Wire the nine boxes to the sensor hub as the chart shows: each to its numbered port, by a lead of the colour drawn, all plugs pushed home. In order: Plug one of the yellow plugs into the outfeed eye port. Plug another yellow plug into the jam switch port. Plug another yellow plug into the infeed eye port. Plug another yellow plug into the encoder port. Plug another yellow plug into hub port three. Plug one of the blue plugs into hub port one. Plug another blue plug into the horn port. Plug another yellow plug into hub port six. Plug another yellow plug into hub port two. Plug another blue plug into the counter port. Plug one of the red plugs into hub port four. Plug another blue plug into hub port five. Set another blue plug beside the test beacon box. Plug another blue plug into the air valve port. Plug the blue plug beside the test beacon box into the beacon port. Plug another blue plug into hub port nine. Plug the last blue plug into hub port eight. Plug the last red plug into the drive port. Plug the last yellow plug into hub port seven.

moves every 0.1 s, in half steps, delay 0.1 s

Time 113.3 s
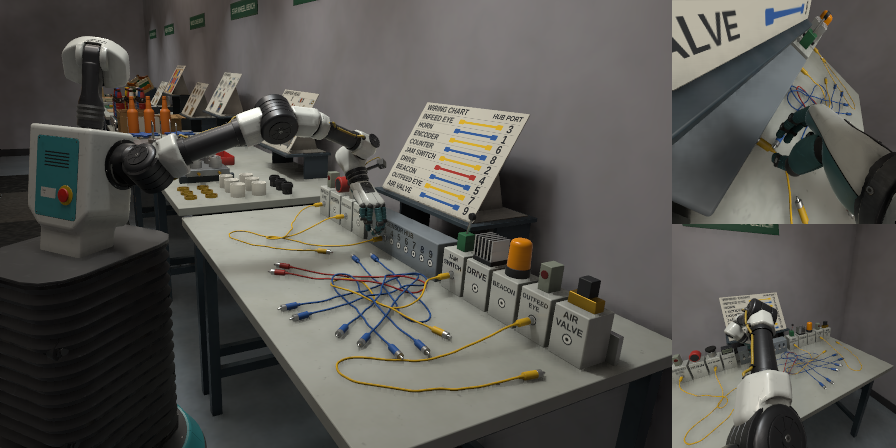C517 R532613604501600501551500414023t515528625i524566625m506566625r490541565l479539559e464534573

R416494461498512501500
R455500478
hold
R497498500
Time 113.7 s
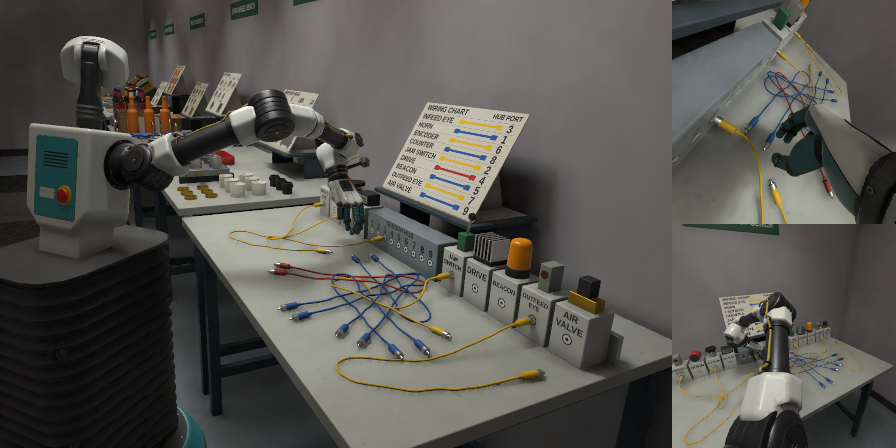C517 R516611596501600500545500411023t515528625i524566625m506566625r490540566l479539559e464531558

hold
hold
hold
hold
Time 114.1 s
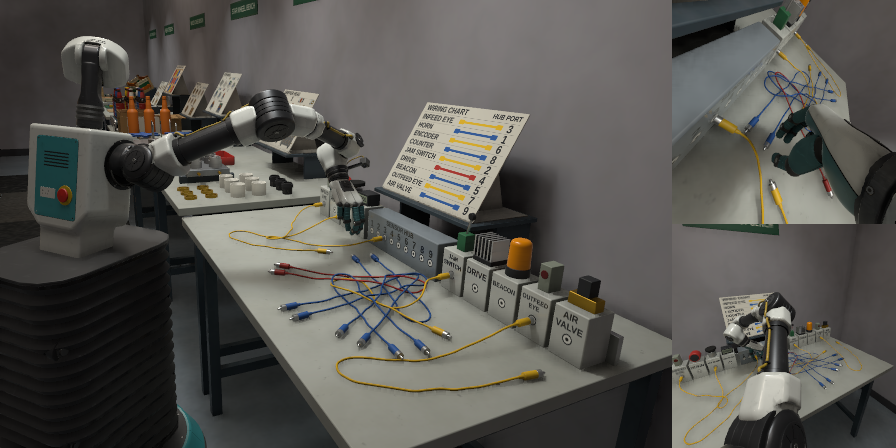C517 R516611596501600500544499410023t515528625i524566625m506566625r490540566l479539559e464531558

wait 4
R507496503
R519498509
R540502519
R557504526502500499500
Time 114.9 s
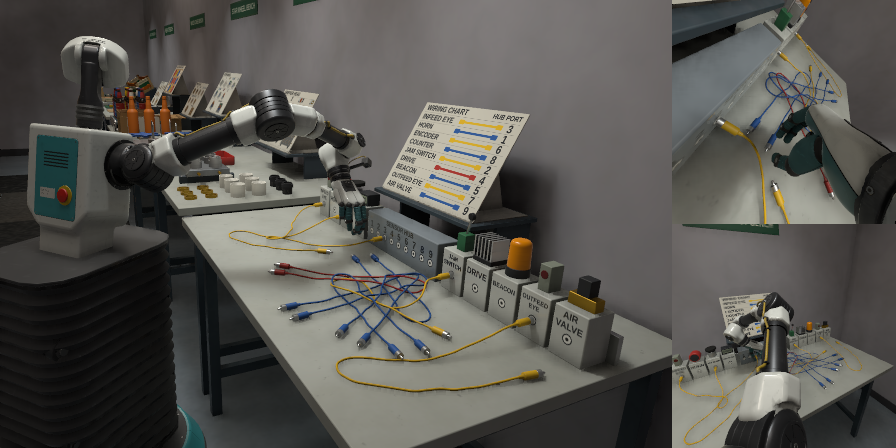C517 R518611597501600500544500410023t515528625i524566625m506566625r490540566l479539559e464531561

R569506532
R566504532
R550502523
R532502514
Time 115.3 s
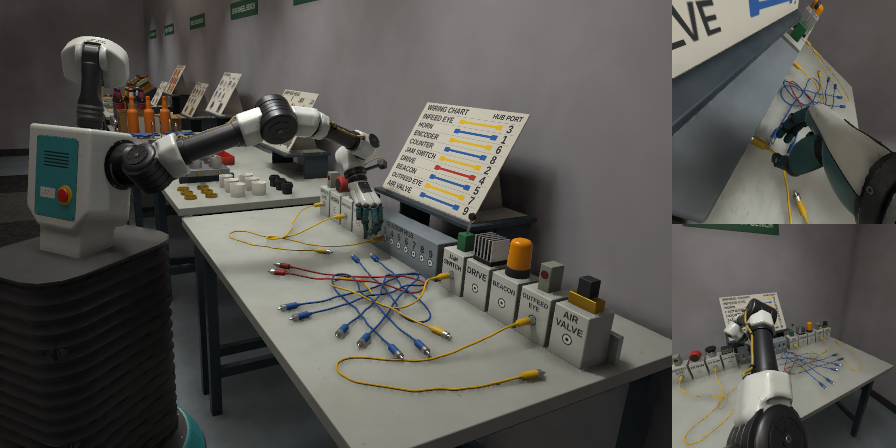C517 R531613603500600500544500410023t515528625i524566625m506566625r490540566l479539559e464535576

R512510506503498498500
R500520500
R496526498
R498526497
